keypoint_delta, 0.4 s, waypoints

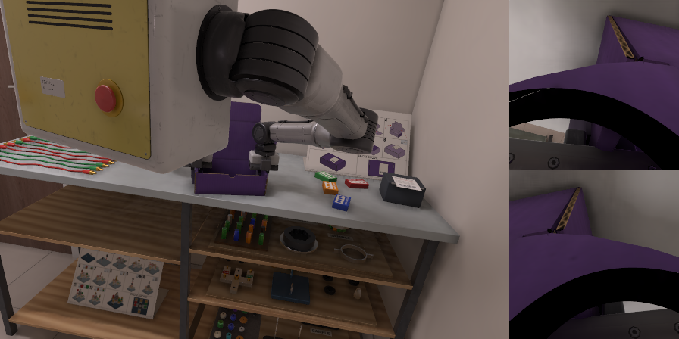R 63 393 959, 0 100 0, 99 0 14, 9. L -155 393 927, 0 100 0, 99 0 14, 9. Base. Camera 415, 3 34 94, 99 -10 0

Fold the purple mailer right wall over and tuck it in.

R516498500504501501496501497 L515498511495500499504500502 B500500500
